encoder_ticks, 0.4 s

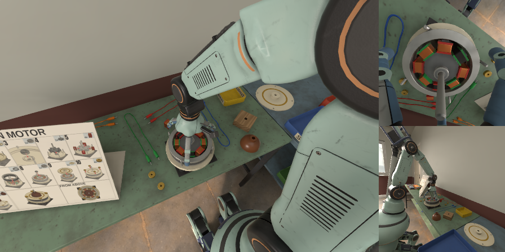R joints -8 0 128 -2 41 -79, 322 49 100, -1 0 -100, 1 100 0, 142, tips 0 -98 136, 84 48 136, -85 49 136. Torso joints 163. Base. Head -25 55. Camera 46 179 623, 52 -24 -82, -42 -91 0
1953,2051,3505,2022,2514,1144,142,0,-98,136,84,48,136,-85,49,136,163,0,0,2048,1763,2673

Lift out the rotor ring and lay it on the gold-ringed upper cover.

1954,2075,3518,2020,2477,1145,142,0,-99,136,86,49,135,-86,50,135,163,0,0,2048,1762,2672
